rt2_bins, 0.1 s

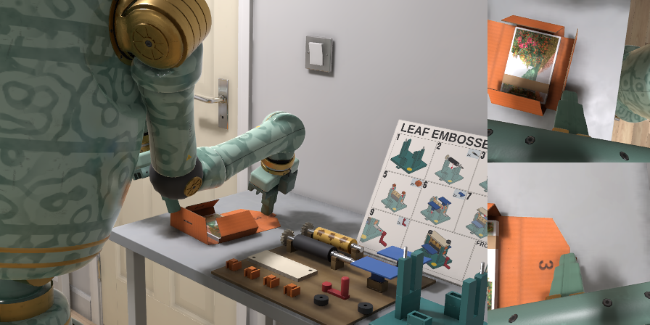R 576 -187 17, 31 28 -91, 94 -24 24, 0. L 396 -61 56, -5 -36 -93, -90 42 -12, 0. Camera -857 -823 558, 87 42 -27, 44 -90 1

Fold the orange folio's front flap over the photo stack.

0 128 128 128 128 128 128 255 128 128 121 127 127 128 255
